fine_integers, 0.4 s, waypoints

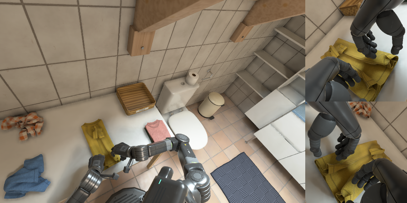R 368 -10 46, 1 7 -100, 84 53 5, 33, tips 14 23 124, 21 71 125, 4 71 125, -12 71 122, -28 74 110. L 361 91 45, 3 -7 -100, -91 41 -5, 33, tips 15 -23 124, 22 -71 125, 4 -71 126, -13 -71 122, -28 -74 109. Base. Camera 108 147 994, 45 -46 -76, -48 -85 23
36799,-996,4617,-15030,-27309,-1079,3302,1443,2266,12402,2112,7056,12509,396,7080,12519,-1247,7130,12174,-2786,7365,10958,36125,9112,4508,16993,-26222,1154,3301,1518,-2270,12432,2152,-7060,12546,362,-7083,12553,-1273,-7102,12193,-2791,-7363,10894,0,0,0

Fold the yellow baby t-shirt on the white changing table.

36769,-998,1873,-15090,-27270,-1066,3330,1456,2241,12404,2109,7063,12507,399,7087,12516,-1242,7067,12168,-2781,7384,10958,36111,8904,1780,17013,-26204,1133,3329,1512,-2247,12433,2147,-6979,12542,368,-7003,12547,-1270,-7086,12188,-2786,-7382,10895,-1,2,2
